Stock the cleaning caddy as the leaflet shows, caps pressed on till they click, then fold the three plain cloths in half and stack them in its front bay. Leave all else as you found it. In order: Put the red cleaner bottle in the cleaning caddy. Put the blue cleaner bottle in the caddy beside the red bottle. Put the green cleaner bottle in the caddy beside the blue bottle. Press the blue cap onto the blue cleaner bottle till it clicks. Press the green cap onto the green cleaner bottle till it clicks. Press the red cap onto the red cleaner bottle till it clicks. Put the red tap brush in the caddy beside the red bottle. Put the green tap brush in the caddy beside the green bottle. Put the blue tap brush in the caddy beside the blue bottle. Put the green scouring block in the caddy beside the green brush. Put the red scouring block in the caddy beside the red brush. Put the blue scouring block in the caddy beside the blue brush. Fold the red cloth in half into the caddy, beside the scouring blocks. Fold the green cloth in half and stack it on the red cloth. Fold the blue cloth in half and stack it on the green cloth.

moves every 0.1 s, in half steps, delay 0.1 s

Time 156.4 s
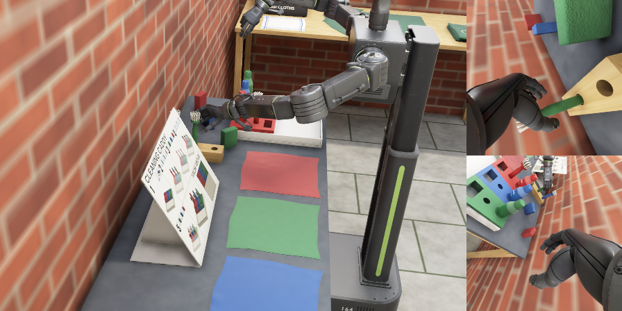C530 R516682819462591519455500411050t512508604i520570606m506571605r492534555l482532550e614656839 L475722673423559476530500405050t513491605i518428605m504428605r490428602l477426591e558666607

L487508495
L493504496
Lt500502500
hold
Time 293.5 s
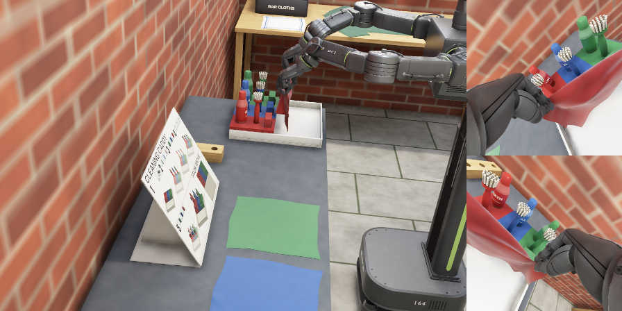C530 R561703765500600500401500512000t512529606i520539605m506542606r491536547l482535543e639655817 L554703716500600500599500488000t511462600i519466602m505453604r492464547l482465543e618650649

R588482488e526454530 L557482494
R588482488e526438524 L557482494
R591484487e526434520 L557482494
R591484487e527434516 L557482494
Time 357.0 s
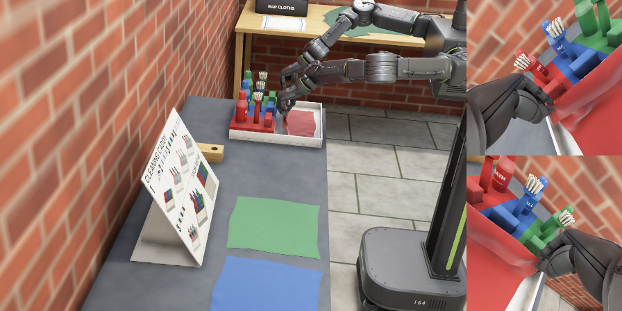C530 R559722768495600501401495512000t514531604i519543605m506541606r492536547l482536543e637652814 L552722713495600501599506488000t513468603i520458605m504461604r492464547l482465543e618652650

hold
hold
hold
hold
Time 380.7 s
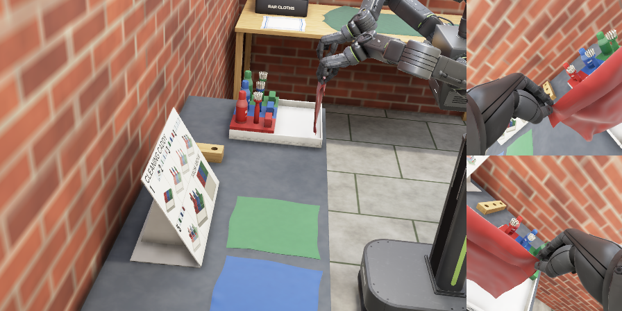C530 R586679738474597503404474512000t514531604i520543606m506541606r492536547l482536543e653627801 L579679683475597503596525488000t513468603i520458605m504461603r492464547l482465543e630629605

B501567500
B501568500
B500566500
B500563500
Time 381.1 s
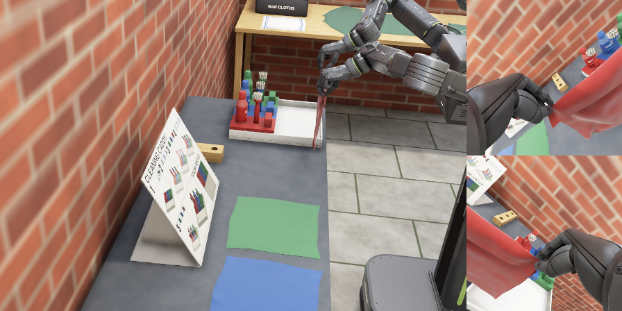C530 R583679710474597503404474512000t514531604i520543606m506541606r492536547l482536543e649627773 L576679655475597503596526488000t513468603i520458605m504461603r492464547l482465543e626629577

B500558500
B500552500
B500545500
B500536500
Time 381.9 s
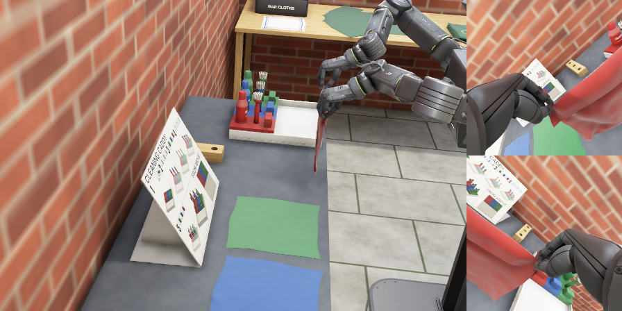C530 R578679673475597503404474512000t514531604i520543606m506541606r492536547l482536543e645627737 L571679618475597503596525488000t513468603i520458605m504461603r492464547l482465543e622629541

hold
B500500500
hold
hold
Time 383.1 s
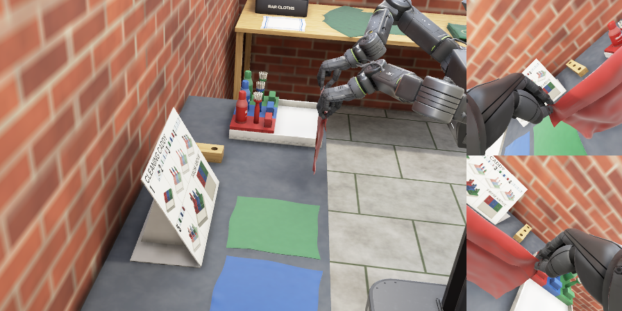C530 R578679673474597503404474512000t514531604i520543606m506541606r492536547l482536543e645627736 L571679618475597503596525488000t513468603i520458605m504461603r492464547l482465543e622629540

hold
hold
hold
hold
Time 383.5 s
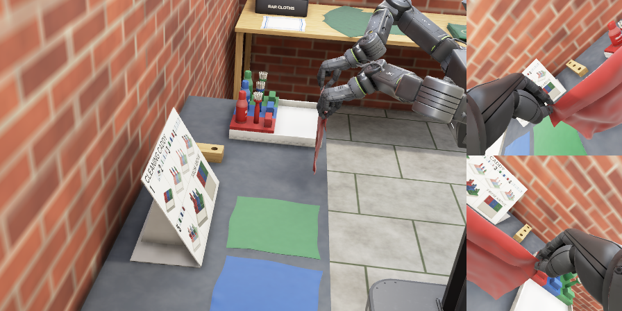C530 R578679673474597503404474512000t514531604i520543606m506541606r492536547l482536543e645627736 L571679618475597503596525488000t513468603i520458605m504461603r492464547l482465543e622629540

hold
hold
hold
hold
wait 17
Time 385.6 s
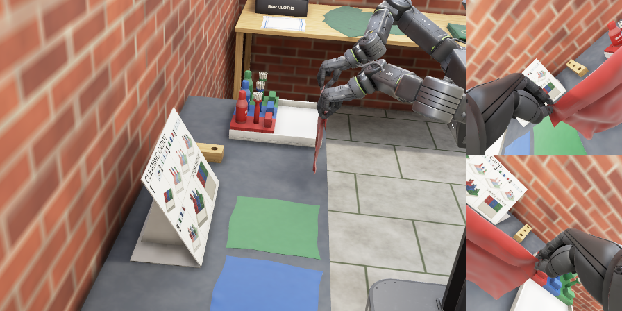C530 R578679673474597503404474512000t514531604i520543606m506541606r492536547l482536543e645627736 L571679618475597503596525488000t513468603i520458605m504461603r492464547l482465543e622629540

hold
hold
hold
hold
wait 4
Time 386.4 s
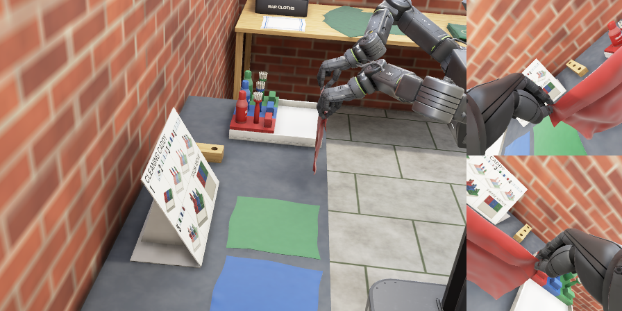C530 R578679673474597503404474512000t514531604i520543606m506541606r492536547l482536543e645627736 L571679618475597503596525488000t513468603i520458605m504461603r492464547l482465543e622629540

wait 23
R506510501 L506510501
R510522502 L510522500
R514538503500500498500 L514538501500500498500
R516550501 L516550503
R518558502499500496500 L518558504499500496500
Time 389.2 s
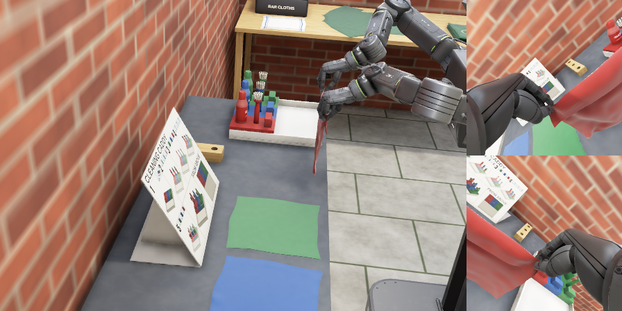C530 R579681673475597503404474512000t514531604i520543606m506541606r492536547l482536543e645628737 L572682618475597503596525488000t513468603i520458605m504461603r492464547l482465543e621630540

R518564502 L520564504
R513564505499500496500e487528501 L514564503499500496500e483524513
R507564506499500496500e486528499 L505564505
R491560506e483526494 L489558506501500496500
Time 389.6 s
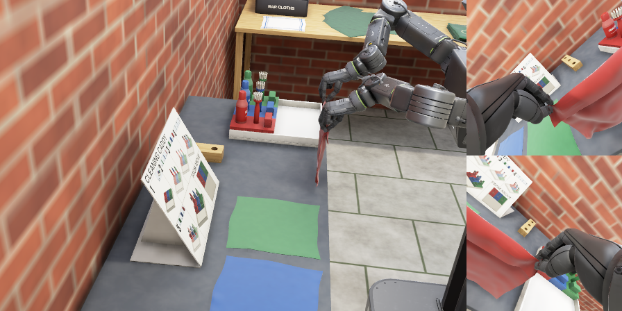C530 R581691674477597503404476512000t514531604i520543606m506541606r492536547l482536543e643633738 L574691619477597503596523488000t513468603i520458605m504461603r492464547l482465543e619634541

R474554507499500496500 L474552507
R460548506 L460548506499500496500
R454544507499500496500 L454544507499500496500
R452544506499500496500 L452544506499500496500
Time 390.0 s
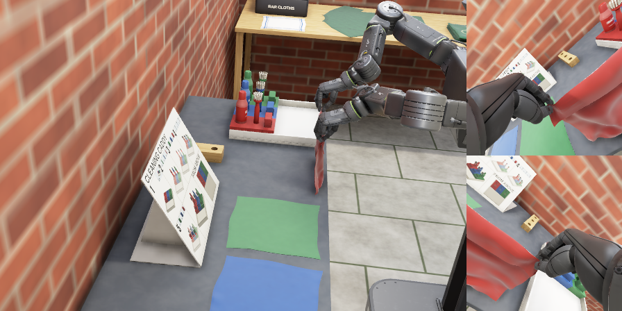C530 R578700675479598502403479512000t514531604i520543606m506541606r492536547l482536543e640637737 L571700620479598503597521488000t513468603i520458605m504461604r492464547l482465543e616638544

R452544506499500496500 L454544505499500496500
R454542507499500496500 L454542505499500496500
R454544507499500496500 L454544505499500496500e482524529
R454544507499500496500 L452544506501500496500e484520527
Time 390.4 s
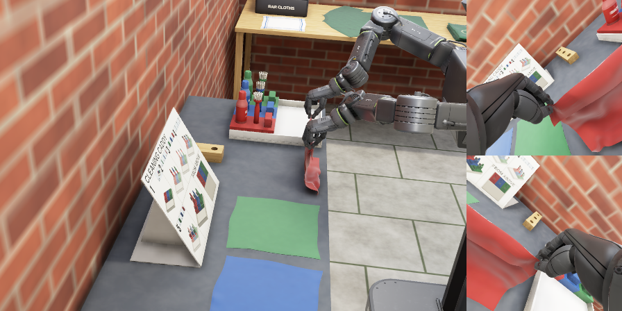C530 R570707675482598502402482512000t514531604i520543606m506541606r492536547l482536543e636641734 L563707621482598502598518488000t513468603i520458605m504461604r492464547l482465543e613642547

R452544506499500496500e473522474 L452544506501500494500
R452544506499500494500 L452544506
R452542506 L454544507499500496500
R454544507499500496500 L454544507499500496500
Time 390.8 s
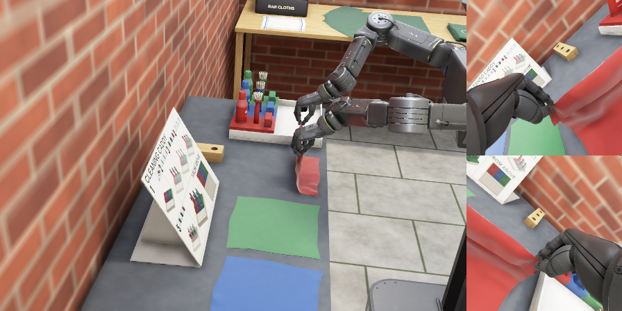C530 R563714676485599501402485512000t514531604i520543606m506541606r492536547l482536543e633645731 L556714622485599502598515488000t513468603i520458605m504461604r492464547l482465543e610645552

R454544507499500496500 L454544507499500496500
R454544507499500496500 L452544506499500494500
R454544507499500496500 L452544506
R454544507499500496500 L452544504499500496500
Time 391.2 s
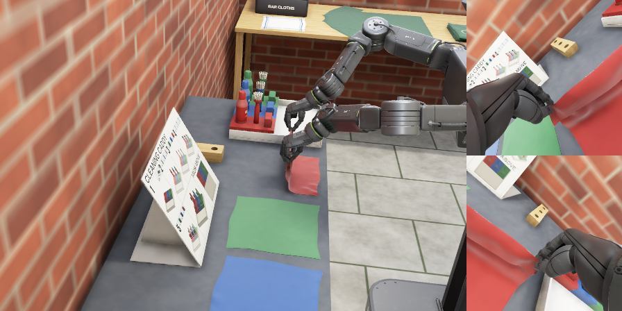C530 R555722677488599501401488512000t514531604i520543606m506541606r492536547l482536543e629649727 L548722623488599501599512487000t513468603i520458605m504461604r492464547l482465543e608650557

R454544507499500494500e474530460 L454542507501500496500
R452544506e473530455 L454542507501500496500
R452544506499500496500 L454544507501500496500
R452542504499500496500 L454544507499500496500
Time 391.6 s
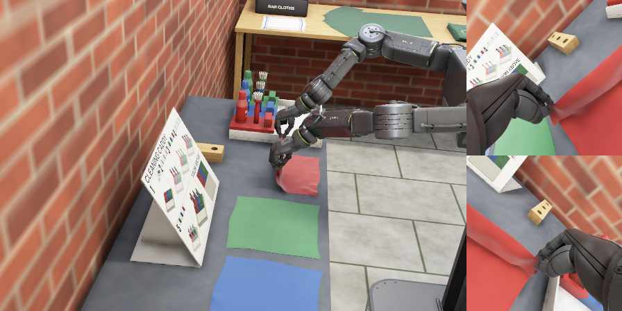C530 R547729678492600500401492512000t514531604i520543606m506541606r492536547l482536543e625654721 L540729623492600501599508487000t513468603i520458605m504461604r492464547l482465543e606655562

R454544505499500496500 L454544505499500496500
R454544507499500496500 L454544507499500496500
R454542507499500496500 L454542507499500496500
R456540505501500496500 L456542505499500496500
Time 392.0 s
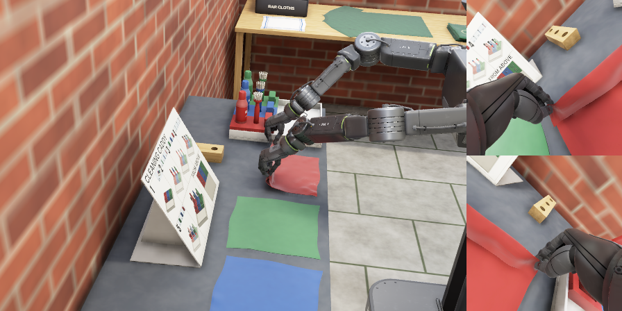C530 R539736679495600500401495512000t514531604i520543606m506541606r492536547l482536543e622660714 L532736624495600500599505487000t513468603i520458605m504461604r492464547l482465543e604661570

R460538504501500496500 L460538504499500496500
R469530504 L469530504
R479522504 L477522503
R487512501500500500500 L487512501500500500500
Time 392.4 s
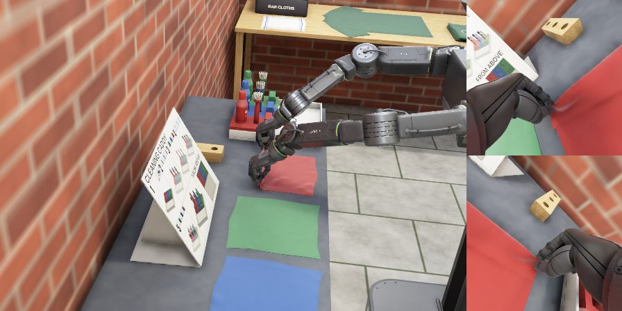C530 R533743680498600500401498512000t514531604i520543606m506541606r492536547l482536543e620667706 L525743625498600500599502487000t513468603i520458605m504461604r492464547l482465543e604669578

hold
hold
hold
hold
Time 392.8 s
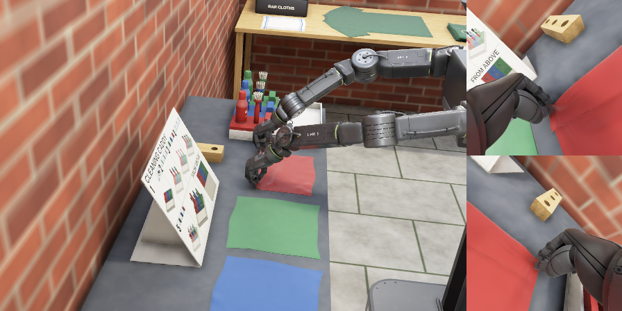C530 R531745680498600500401498512000t514531604i520543606m506541606r492536547l482536543e619670703 L523744625498600500599502487000t513468603i520458605m504461604r492464547l482465543e605672582

hold
hold
hold
L506498499
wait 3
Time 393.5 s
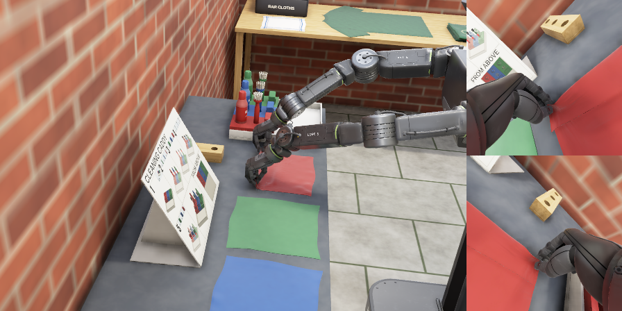C530 R531745680498600500401498512000t514531604i520543606m506541606r492536547l482536543e619670703 L524744625498600500599502487000t513468603i520458605m504461604r492464547l482465543e605672582

Li495515493
Rt501521491i497491496m498492494r500499501l500499501 Lt502484493i497509496m500504497r500501501l500500501
Rt499504497i499504499m499506498r500497503l501498503 Lt500499499i500493500m501491500r500502505l501501505
Rt499491500i500513500m500516500r500498507l501498505 Lt499510502i500487501m501483502r500501505l500501504
Rt499488500i501515500m501516499l500499503 Lt499513502i500485500m501482502r500501507l501502506
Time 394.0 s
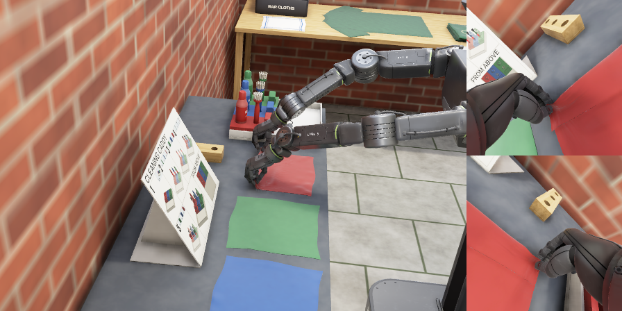C530 R530745680498600500401498512000t514532604i519546606m504544605r492534549l482534545e619670703 L524744625498600500599502487000t514467602i520455606m504457603r492465550l482466545e605671581

Rt499487501i501513499m501514500 L504498499t499513502i500488499m501487501
Rt499494501i500505500m500505500r500500502l500500501 Lt500506500i499494499m500495500r500501503
Rr500500502 Lt500501500i500499500l500500501
Rt500501500 Lm500501500r500500501
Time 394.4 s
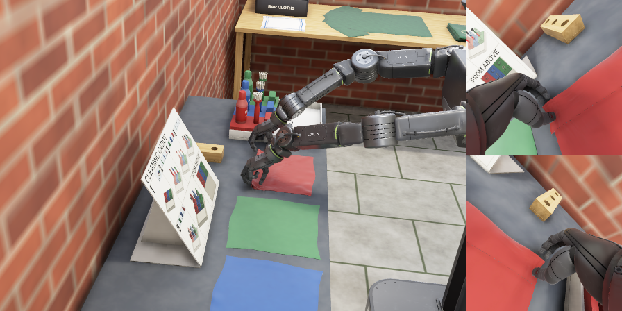C530 R530745680498600500401498512026t512520605i520559605m505559605r492534555l482533548e619670703 L524744625498600500599502487025t513479604i520442605m505441605r492466555l482467550e605672581

Ri500499500m500499500l500500501
Rl500500501
Rl500500501
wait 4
R506498499
hold
hold
hold
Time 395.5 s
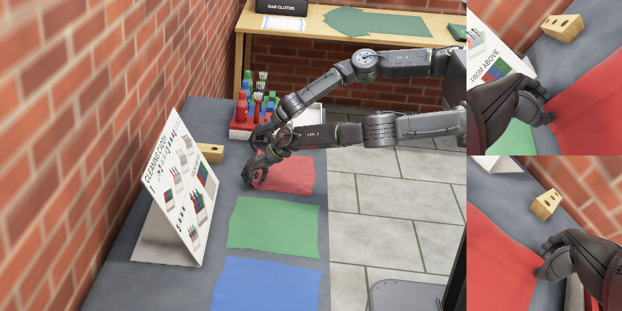C530 R531745680498600500401498512024t513521604i520558605m505558605r492534556l482533549e619670703 L524744625498600500599502487024t512479604i520443606m505442605r492466556l482467550e605672581

R504486499t500496500i500503500m500503500 L504488499500498500500t500503500i500497500m500497500
R506474499500500498500t500491500i500509500m500509500 L506476499t500508500i500492500m500492500
R511462496t500489500i500511500m500510500 L513462499500498498500t500511500i500489500m500489500
R520456494500502498500i500508500 L523456499m500492500e492462478
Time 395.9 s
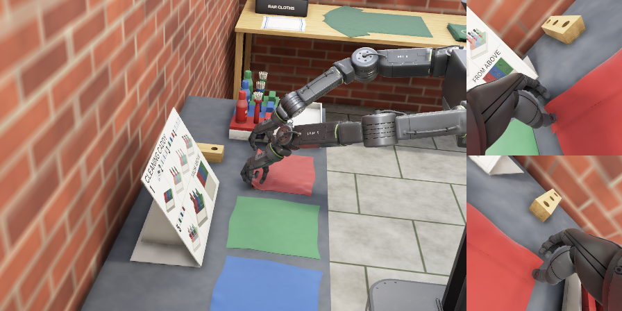C530 R531743680499600500401499512034t513516604i520563606m505563605r492534556l482533549e619669704 L524743625498600500599502488033t512483604i520438606m505438605r492466556l482467550e605671581

R535464489e503458525 L537464500
R548474486 L551476499
R559488484 L560488498
R563496483 L564496499
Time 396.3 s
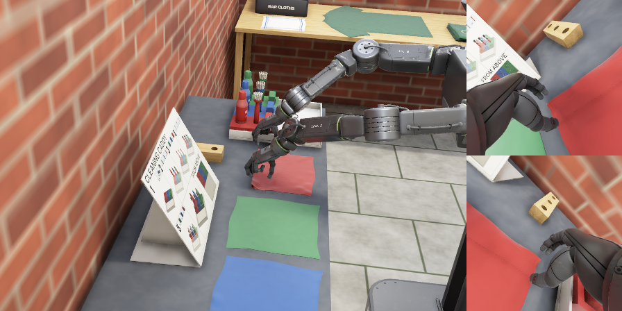C530 R536738679499600500401499513046t513510604i520568606m505568605r492534556l482533549e620663708 L529738625499600500599501488046t512490604i520431606m505432605r492466556l482467550e604664576

R563504481 L566504500500500500500
R559510482500500500500 L561512501
R548522486 L549524500
R533532489 L535532499
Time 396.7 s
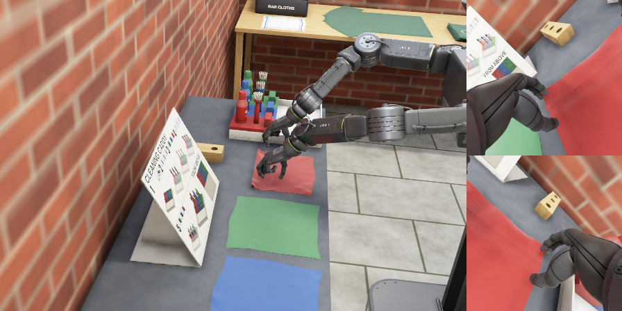C530 R545738676499600500401499513046t513510604i520568606m505568605r492534556l482533549e622659714 L538738625498600500599502488046t512490604i520431606m505432605r492466556l482467550e604661569

R520534494e501514496 L520534500
R511528498 L510528500e500512510
R506518499 Le500508508
L504508499
